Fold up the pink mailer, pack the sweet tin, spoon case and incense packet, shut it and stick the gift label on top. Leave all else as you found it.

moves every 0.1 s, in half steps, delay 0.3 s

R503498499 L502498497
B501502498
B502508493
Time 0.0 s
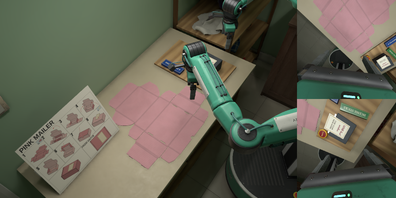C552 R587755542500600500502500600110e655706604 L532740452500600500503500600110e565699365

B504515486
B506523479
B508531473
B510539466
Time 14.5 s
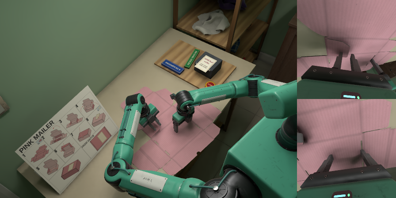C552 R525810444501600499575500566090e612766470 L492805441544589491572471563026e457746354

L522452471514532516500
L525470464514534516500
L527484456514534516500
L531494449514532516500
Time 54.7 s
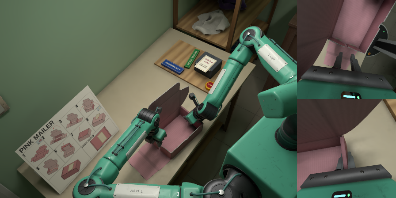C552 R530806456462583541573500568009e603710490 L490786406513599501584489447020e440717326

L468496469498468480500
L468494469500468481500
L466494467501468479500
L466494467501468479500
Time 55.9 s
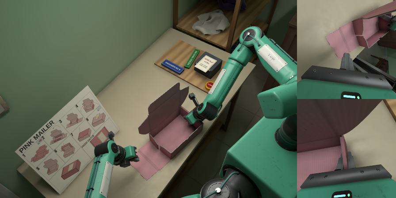C552 R530806456463583541573499568009e603710490 L468785387548585524585449510000e443716284

R502504504495500511500 L494544491500470481500
R504502505493500515500 L494546491500468481500
R504502505493502515500 L494546491500468481500
R502502504496500510500 L494542491500470481500
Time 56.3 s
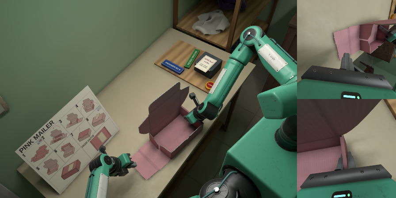C552 R530806456461583539573502568009e603709491 L466793384552578535573438529000e445718278

L494536494500472484500
L496524495499482490500
hold
hold
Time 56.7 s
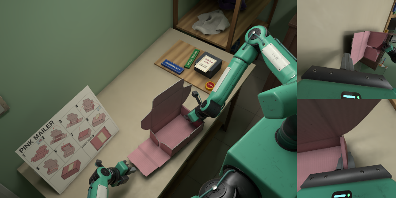C552 R530806456456583535573511567009e609711492 L464802383554570547555429544000e447721275

hold
hold
hold
L503498502
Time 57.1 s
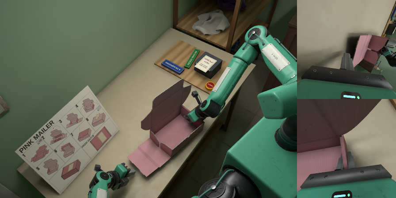C552 R530806456456583535573510568009e609711492 L463804382554569549550427547000e448722274

hold
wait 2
L513504510
L524512519
L531512526501500498500
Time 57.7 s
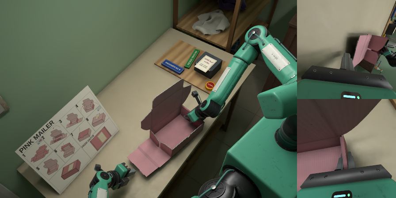C552 R530806456456583535573510568009e609711492 L463804383554569549550427547000e448722274

L531504526501500498530
R502504501507500500500 L529490525505500496500
R500504500512500496500 L526478523509500494540
R496504495513500494500 L532468524511500490537e498502508
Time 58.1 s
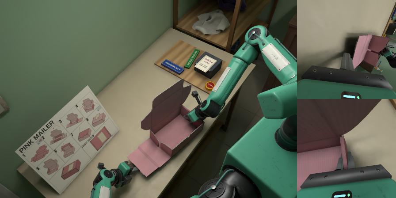C552 R530806456456583535573510567009e609711492 L467806386554568549550427547000e447724277

R496504495509500496500 L533464527509500489525e495498511
R496504495506498501500 L544466539507500493500
L548468544505500496504
L550470545504500498500
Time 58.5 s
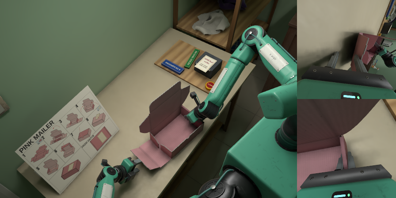C552 R531806457462583541574501568009e604709491 L472802390557563553547423543059e447725278

L552474546502500497500
L552480546
L553484547499500502487
L548486544491500511500
